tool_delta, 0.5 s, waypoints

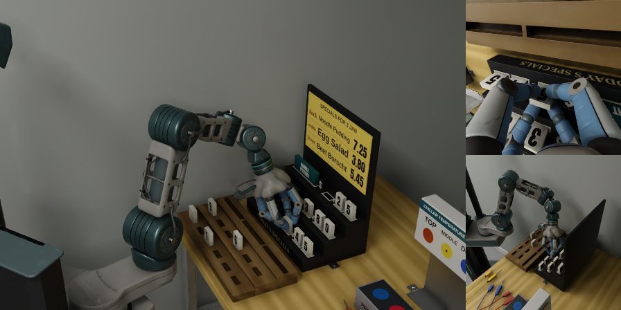R 152 1034 1459, 40 89 -22, 32 9 94, 19, tips 0 -19 157, 19 0 156, 0 19 157, -19 0 157. Base. Camera 1101, 0 49 87, 100 0 0

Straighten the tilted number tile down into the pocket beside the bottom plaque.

R499500499496497501511t500493500i507500500m500506500r493500500 B500500500
